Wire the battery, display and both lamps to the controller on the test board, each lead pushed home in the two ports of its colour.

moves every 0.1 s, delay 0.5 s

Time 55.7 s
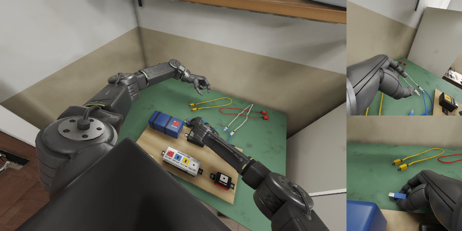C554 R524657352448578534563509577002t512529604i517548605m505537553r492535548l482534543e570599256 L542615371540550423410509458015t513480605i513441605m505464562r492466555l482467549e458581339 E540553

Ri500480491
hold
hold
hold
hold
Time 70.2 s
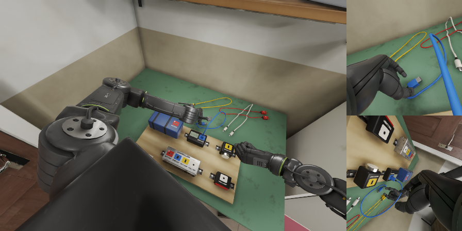C554 R569619302500544590403523489013t512522605i513557606m506537562r492534555l482532550e621561207 L540650351534594493480499402016t513481605i513440605m505464562r492466555l482467549e449584337 E540553

hold
hold
R498499500 L499500500
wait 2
R499499499
hold
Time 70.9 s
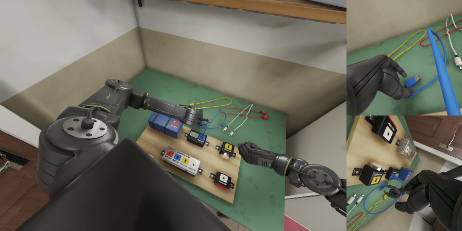C554 R571619302500544590403524489013t512522605i513557606m506537562r492534555l482532550e621561206 L541652351534594493481500402016t513481605i513440605m505464562r492466555l482467549e450585336 E540553

hold
L504503501501499501500t500499500l501501501
L508507501501498503500t500494499i500505499l501501500
L510511501501497505500t500499500i500502500l501500500
L508513500501496505500t500495499i500504499
L505510499t500502500i500499500
L502506499501498502500
Li500498501
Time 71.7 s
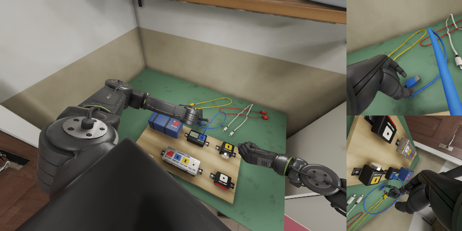C554 R571619303500544590404524489013t512522605i513557606m506537562r492534555l482532550e621561206 L541652352533594493481500402016t513481605i513440605m505464562r492466555l482467550e450585336 E540553

hold
hold
hold
Lt500498500i500503500
Lt500496500i500505500
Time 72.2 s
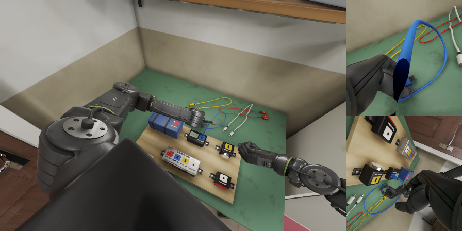C554 R571619302500544590403524489013t512522605i513557606m506537562r492534555l482532550e621561206 L544656352529596495485500401013t513478604i513443605m505464562r492466555l483467550e456588336 E540553

Lt500496500i500505500
Lt500496500i500506500
Lt500497500i500506500
Lt500497500i500506500
Lt500501500i500502499
Lt501493498i502508497m500500499r500500499
Lt502485495i503514494m500500497r500500498l500500498
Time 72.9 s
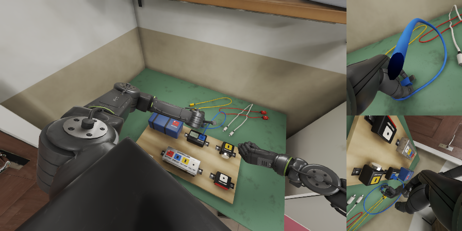C554 R571619302500544590403524489013t512522605i513557606m506537562r492534555l482532550e621561206 L544657352528596496485500401010t513477604i513445606m505464562r492466555l483467550e456589336 E540553

Lt502480493i503517493
Lm500500497r500500497l500500498
Li502517493m500500497l500500498
Lr500500498
Lm500500497r500500498l501500498
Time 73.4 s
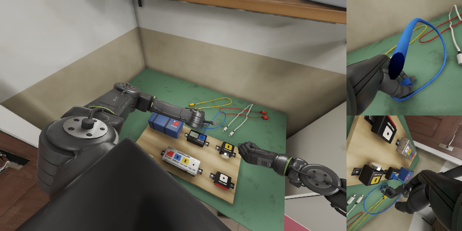C554 R571619302500544590403524489013t512522605i513557606m506537562r492534555l482532550e621561206 L544657352528596496485500401006t513476604i513450605m505463562r492466555l483467550e456589336 E540553

hold
Lm500500498r500500498l500499498
Lm500500498r500500498l500500498
hold
Lm500499498r500499498l500499499
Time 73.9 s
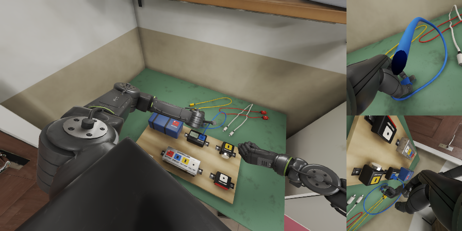C554 R571619302500544590403524489013t512522605i513557606m506537562r492534555l482532550e621561206 L544657352528596496485500401004t513474604i513451605m505463557r492466551l482467546e456589336 E540553

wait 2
Rt500495500i500504500 L495483499
Rt500494500i500505500 L492468499
L489459500495497500500t503482494r500499499l500499499
L490459500489494499500e487477509
L491465501483491499500
L492470502479490499500
L493473501477489499500
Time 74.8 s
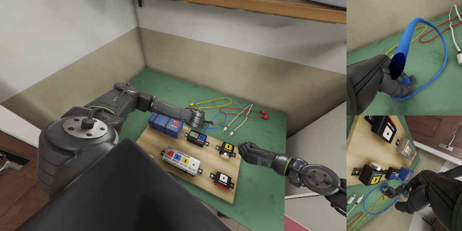C554 R571619302500544590403524489014t512521605i513558606m506537562r492534555l482532550e621561206 L543656352528596496485500401005t513474604i513451605m505462553r492466548l482465543e456588336 E540553

L493475502476488498500
L494475501476488498500
L493475501476488498500
L494476501476488499500
L493476501476488499500
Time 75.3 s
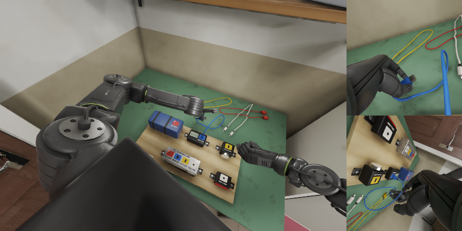C554 R571619303500544590403524489021t512516605i513562606m506537562r492534555l482532550e621561206 L540642352530594485492486401004t513474604i513451605m505462553r492465547l482464542e451581339 E540553

L493477501476488499500e497487503
L493477500476488498500e497484504
L494477498476488498500e497482504
R498499499500500499500 L494478495476488498500e497482504
R495494499499496494500e501487510 L494478493476488498500e496486502
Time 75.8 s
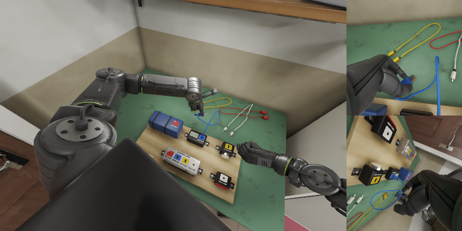C554 R571619302500544590404524489021t512516605i513562606m506537562r492534555l482532550e621561206 L538632352537585462507456410004t513474604i513451605m505462553r492465547l482464542e448576340 E540553

R491488500498491488500e500472518 L495480490476488498500e496487502
R489483500498487483500e499460525 L496481487476488499500e496490501
R488481500498485481500e496453528 L496484484476488499500e495493500
R487481500497485480500e494452528 L497486481476488499500
R487481500497485480500e490454529 L498488480476488498500
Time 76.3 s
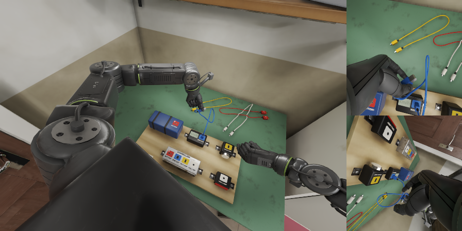C554 R571619302501544590404524489021t512516605i513562606m506537562r492534555l482532550e621561206 L536624352546568444519430431004t513474604i513451605m505462553r492465547l482464542e446570341 E540553

R487481500497485480500e488456527 L499490478476488498500
R487481499497485480500 L499492478476488498500
R488480499497485480500 L500492477475488498500
R488480500498485480500 L500492476476488498500
R487481500498485480500 L500492476476488498500
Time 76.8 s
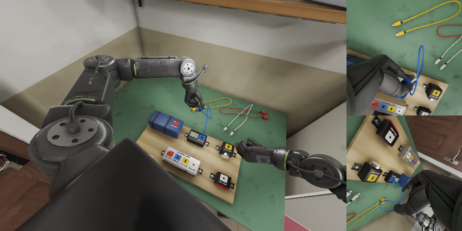C554 R567614303496545589411539476021t512516605i513562606m506537562r492534555l482532550e621547214 L535617347557550434526414457004t513473604i513451605m505462553r492465547l482464542e443566341 E540553

R487481500498484480500 L500492476476488499500
R486481500498484480500 L500493476476488499500
R485481501497485480500 L500493475476488498500
R484483502497485480500 L500492475476488498500
R483484502497485480500 L500492475476488498500
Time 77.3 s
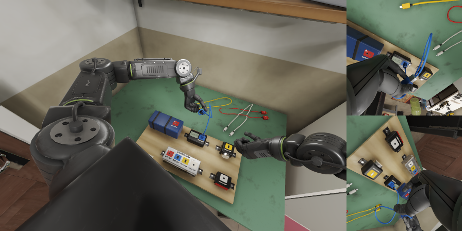C554 R562606303491551586434561457021t512516605i513562606m506537562r492534555l482532550e615530223 L535612338570524433528404495004t514473604i513451605m505462553r492465547l482464542e440568340 E540553

R482487504498485480500 L500492475476488498500
R480491506498485481500 L500492474477489499500
R477497509499489486500 L500491472480491499500
R474502511499493491500 L501490471485493499500t501482493r499499500
R480504509e485503522 L501491478
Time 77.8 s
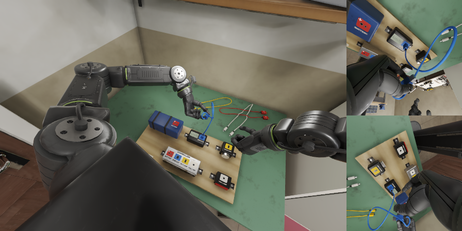C554 R557599303488556582463574444021t512516605i513562606m506537562r492534555l482532550e607519231 L536609329581502441524408530004t514473604i513451605m505462553r492465547l482464542e435570337 E540553

Li503519492
R495501501 L500497493
L500499497499500500500
hold
hold
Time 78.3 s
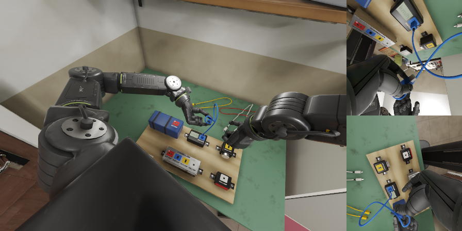C554 R549597306487561578490577438021t512516605i513562606m506537562r492534555l482532550e597512241 L536605320588486455516420558004t514473604i513451605m505462553r492465547l482464542e431572335 E540553

hold
hold
hold
L501499498
hold
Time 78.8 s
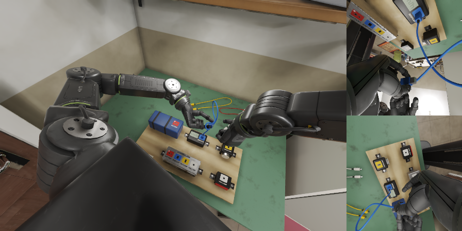C554 R546598308487562578492577437021t512516605i513562606m506537562r492534555l482532550e595513245 L536604317589483458515422561003t510472603i520451605m505462553r491464547l482464542e430572334 E540553

hold
hold
hold
hold
hold
R507499507504497496500e502505502 L506500507502499496500
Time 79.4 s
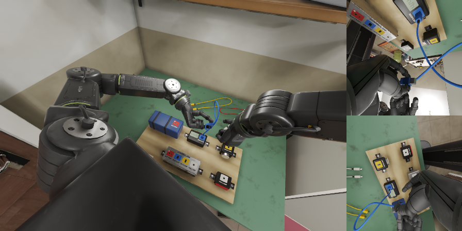C554 R546598308487562578492577437021t512516605i513562606m506537562r492534555l482532550e595513245 L536604317589483458515423562002t509472603i520451605m505462553r491464547l482464542e430572334 E540553

R513499517507495491500e503509505 L512500516504498493500
R519499525511493487500e503513507 L518500525506496490500
R521499529512493485500e504516508 L522500529507496488500
R522498531513492484500e505518508 L524500532508495487500
R522498531513492484500e506520508 L525499533508495486500
R523498531513492483500e507521507 L526499534508495486500
R523498530513492483500e507523507 L526499535508495485500e525522501
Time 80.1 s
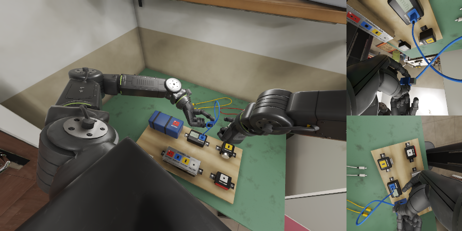C554 R548597311487559580498580440021t512516605i513562606m506537562r492534555l482532550e595514245 L538604320589480458511421560002t509472603i520451605m505462553r491464547l482464542e431572335 E540553

R523498531514492483500e507525506 L526500536508495485500e528526498
R523498531514492484500e507525506 L526500536509494485500e530527497
R523498531514492484500e505522506 L527499536509494485500e533527496
R523499531513492484500e504523506 L527500535508494485500e536525495
R523499531513492484500e504525506 L526499534508495486500e539522496
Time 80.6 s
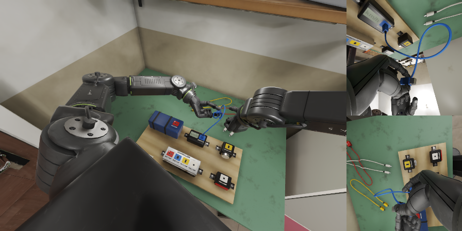C554 R556597324489548587521587455021t512516605i513562606m506537562r492534555l482532550e597520248 L547604333586469460493415552002t509472603i520451605m505462553r491464547l482464542e438578336 E540553

R523499531513492484500 L525500533508495486500e540517497
R523498531514493484500 L524499532507495487500e541512498
R523498530514492484500 L522499530507495488500e541507498
R522498529513493484500 L520499526506495489500e540504499
R520498526512493485500e501521505 L518499523505496490500
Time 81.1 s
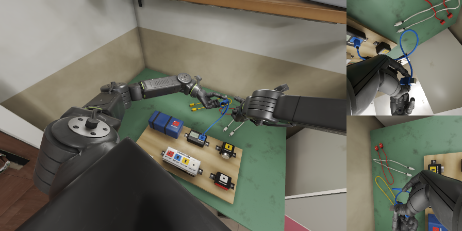C554 R565596337488535593543586473021t512516605i513562606m506537562r492534555l482532550e599529250 L557603347581457461473413541002t509472603i520451605m505462553r491464547l482464542e449587335 E540553

R514499518 L513499515504497493500
R508500509505497494500
hold
hold
hold
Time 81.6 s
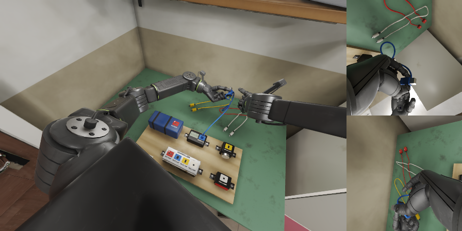C554 R574595349485521596562578493021t512516605i513562606m506537562r492534555l482532550e600536252 L566603360575447461457415531002t509472603i520451605m505462553r491464547l482464542e464592334 E540553

R500499499
L500499498501500500500
L499497498507500499500
L498495498515500497500
L498493498521500496500
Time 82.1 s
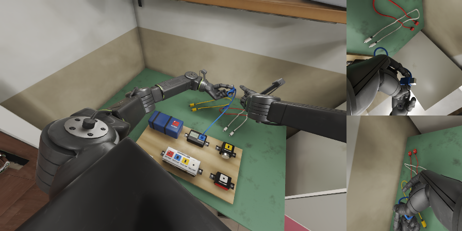C554 R576595353483517597568573499021t512516605i513562606m506537562r492534555l482532550e600540253 L568603363574445461452417528002t509472603i520451605m505462553r491464547l482464542e470592334 E540553

L498493498524500496500
L498492497525500496500
L498492497526500496500
L497492497526500496500
L497492497526500495500
L497492497525500495500
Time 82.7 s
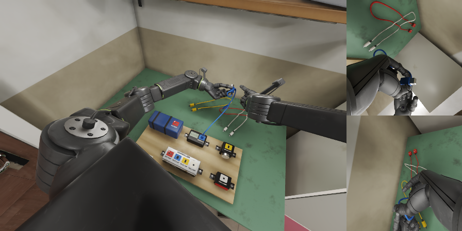C554 R576595353483517597568573499021t512516605i513562606m506537562r492534555l482532550e600540253 L568602363573448455450415518002t509472603i520451605m505462553r491464547l482464542e469591334 E540553

L498492498525500495500
L498492497525500496500
L497492497525500496500
L497492497526500496500
L497492496526500495500
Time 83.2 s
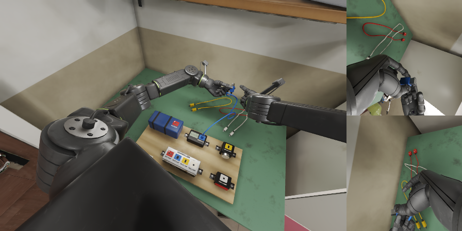C554 R576595353483517597568573499021t512516605i513562606m506537562r492534555l482532550e600540253 L567600362570462439446417489002t509472603i520452605m505462553r491464547l482464542e466590335 E540553

L497492497526500495500e490494503
L498492496525500495500
L498492496525500496500
L498492496524500496500
L498493497518500497500
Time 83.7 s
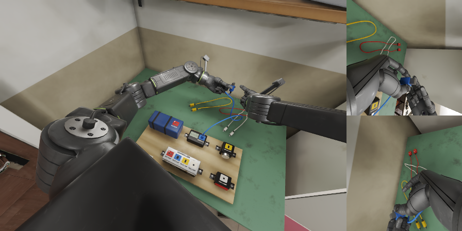C554 R576595353483517597568573499021t512516605i513562606m506537562r492534555l482532550e600540253 L566598361568481430441428463002t509472603i520452605m505462553r491464547l482464542e461588336 E540553

hold
hold
hold
L500499498
hold
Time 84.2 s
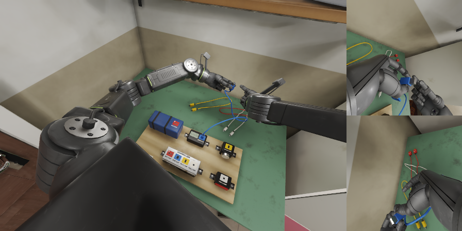C554 R576595353483517597568573499021t512516605i513562606m506537562r492534555l482532550e600540253 L565596360568501426437448441002t508472603i520452605m505462553r491464547l482464542e457586337 E540553

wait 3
L499500498492501501500
L498502498484501502500
L497503498478502503500
L496503497475502504500
L496503497474503504500
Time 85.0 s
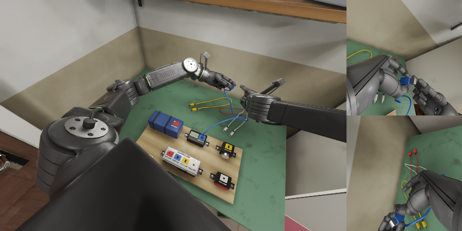C554 R576595353483517597568573499021t512516605i513562606m506537562r492534555l482532550e600540253 L565595360568507427437455437002t508472603i520452605m505462553r491464547l482464542e456586337 E540553

R499499498 L495503497474503504500
R496498498500499498500 L496503497474503504500
R492497498499498497500 L496503497474502504500
R489496497499498495500 L496503496474502504500
R487496497499498495500 L495503496474502504500
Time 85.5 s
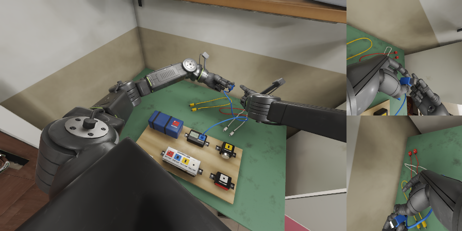C554 R576595353483517597568573499021t512516605i513562606m506537562r492534555l482532550e600540253 L564596360566492426437440450002t508472603i520452605m505462553r491464547l482464542e457587336 E540553

R486496497499498495500 L495502496474503504500
R486496497499497495500 L496502496474503504500
R486496497498497495500 L496502496473503504500
R487496497498497495500 L496503496473502504500e505504498
R488496497499498495500 L495503496474502503500
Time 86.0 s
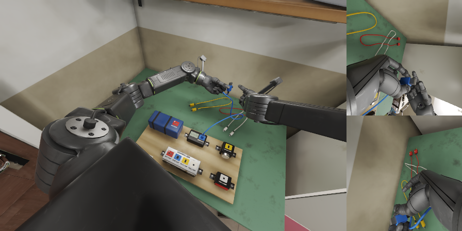C554 R574594353482519597571571500021t512516605i513562606m506537562r492534555l482532550e599539254 L562597359565470430440424477002t508471603i520452605m505462553r491464547l482464542e459589336 E540553

R488496497499498495500 L495502495474502503500
R488496497499498496500 L495502495474503503500
R488496497499498496500 L496502495474503504500
R489496497499498496500 L496502495474503504500
R489497498499498496500 L496502495475503504500e503512492
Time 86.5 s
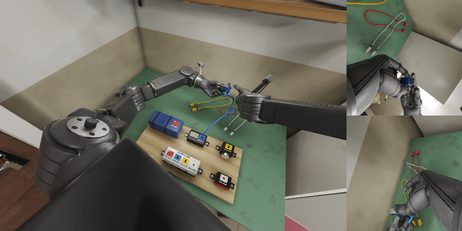C554 R569593352480522595575566501021t512516605i513562606m506537562r492534555l482532550e596537256 L560597359565450443444418508002t508471603i520452605m505462553r491464547l482464542e461591334 E540553

R492497498499498497500 L497501496481502503500
hold
L499499498
hold
hold
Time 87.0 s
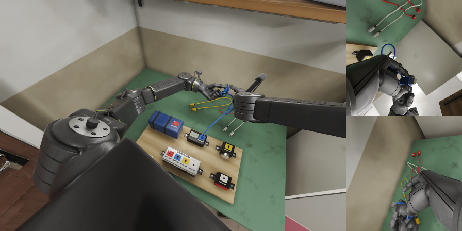C554 R565592352479524595578562502021t512516605i513562606m506537562r492534555l482532550e594535257 L559598358566437459448422535002t508471603i520452605m505462553r491464547l482464542e461593333 E540553

hold
hold
hold
L500499497
hold
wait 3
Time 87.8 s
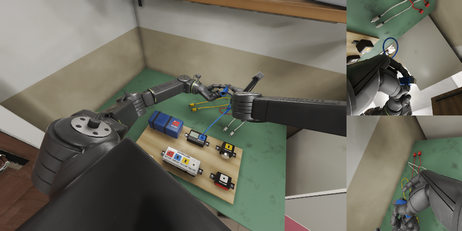C554 R563592352478526594580560503021t512516605i513562606m506537562r492534555l482532550e593534258 L558598358567433469450428548002t508471603i520452605m505462553r491464547l482464542e461596331 E540553

R495507500500499500500t500504500i500497500
R491513502t501507499i501494499e492508509
R487517504499499500500t500503500i500497500
R487516505
R491511503500499501500t500499500
R495506501
hold
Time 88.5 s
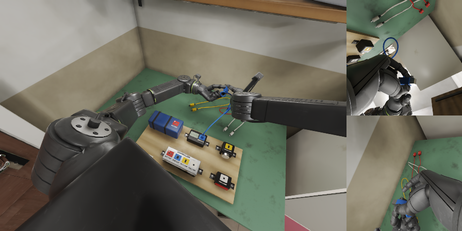C554 R562593352477526594580560503019t512518605i513561606m506537562r492534555l482532550e593534258 L558598358567433469450428548002t508471603i520452605m505462553r491464547l482464542e461596331 E540553

R499500498500500500500
hold
hold
hold
hold
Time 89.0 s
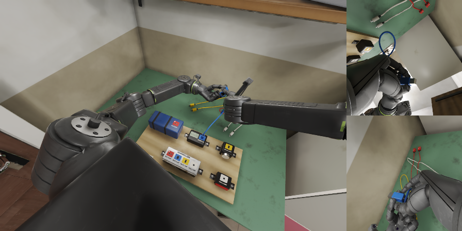C554 R558598353476526594580560503015t512520604i513559606m506537562r492534555l482532550e590538262 L558598358567433469450428548002t508472603i520452605m505462553r491464547l482464542e461596331 E540553

hold
hold
hold
hold
hold
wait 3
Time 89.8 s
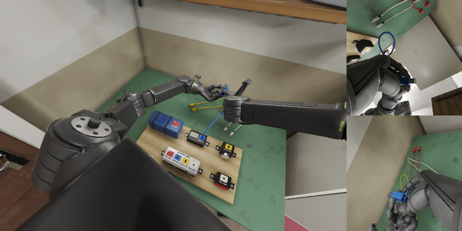C554 R558598354476526594580560503015t513520604i513559606m506537562r492534555l482532550e589538262 L558598358567433469450428548002t508472603i520452605m505462553r491464547l482464542e461596331 E540553

hold
hold
Lt507483495i497519492
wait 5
Ri500500499
Lt506481493
hold
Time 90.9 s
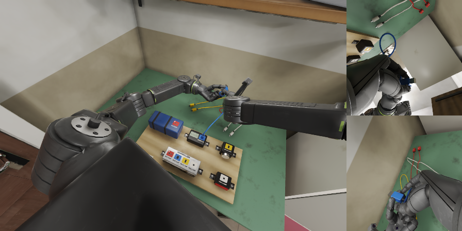C554 R558598353476526594580560503016t513519604i513559606m506537562r492534555l482532550e589538262 L558598358567433469450428548004t508473604i516452606m505462553r491464547l482464542e461596331 E540553

Rt499500500
hold
Ri500500501 Lt505482493
hold
hold
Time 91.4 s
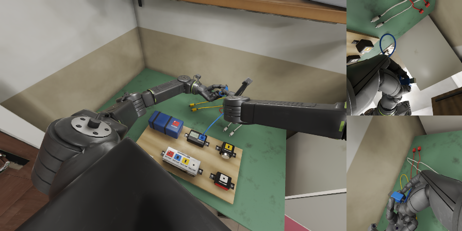C554 R558598353476526594580560503016t513519604i513559605m506537562r492534555l482532550e589538262 L558598358567433469450428548004t509473604i515452606m505462553r491464547l482464542e461596331 E540553

Rt500501500
hold
hold
Ri500500499 Lt504482494
hold
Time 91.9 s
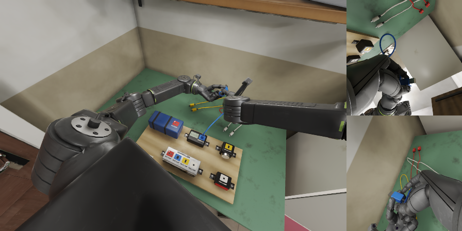C554 R558598353476526594580560503016t512519605i513559606m506537562r492534555l482532550e589538262 L558598358567433469450428548003t508473604i515452606m505462553r491464547l482464542e461596331 E540553

hold
hold
hold
Ri500500501
Rt500503500i500499501
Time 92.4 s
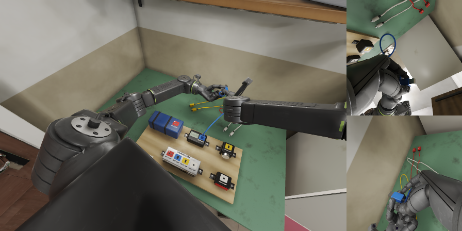C554 R558598353476526594580560503016t513520605i513559605m506537562r492534555l482532550e589538262 L558598358567433469450428548003t506473603i515452606m505462553r491464547l482464542e461596331 E540553

Rt500505500i500496500
Rt500505500i500494500
Rt500505500i500494500
Rt500500499i500494500
Rt500499500i501492500
Ri501491499
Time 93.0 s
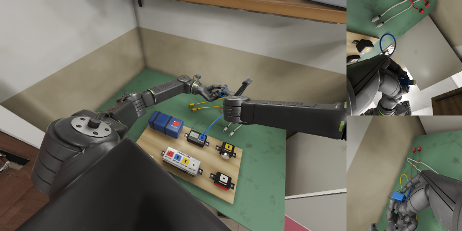C554 R558598353476526594580560503015t513520605i513559606m506537562r492534555l482532550e589538262 L558598358567433469450428548003t505473603i515452606m505462553r491464547l482464542e461596331 E540553

Ri501490499
R500499499i501490499
Ri501490499
Ri502489498 L501499498
Ri502488497 Lt510481494i501514493
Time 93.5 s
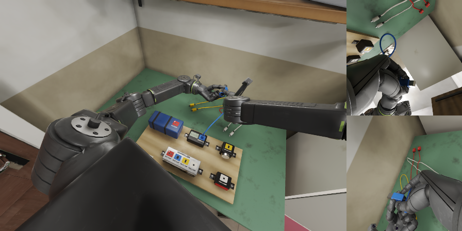C554 R558598353476526594580560503010t512523604i512555606m506537562r492534555l482532550e589538262 L558598358567433469450428548002t504473603i516453605m505462553r491464547l482464542e461596331 E540553

Rt501509498i502487496
Rt502518495i504480492m500500498r500500498l501501498
Rt502526491i505473487m500500497
Rr500500497
Rm500500497l500500498
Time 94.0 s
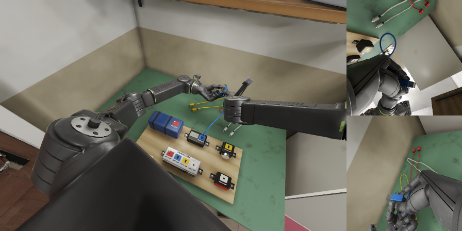C554 R558598353476526594580560503008t512522605i513549607m506537562r492534555l482532550e590538262 L558598358567433469450428548002t503473603i516455605m505462553r491464547l482464542e461596331 E540553

Rt503524491r500500498
Rm500500497r500500498l500500498
hold
Ri505472486m500500497r500500498l501501498 Lt511481494i499513494
hold
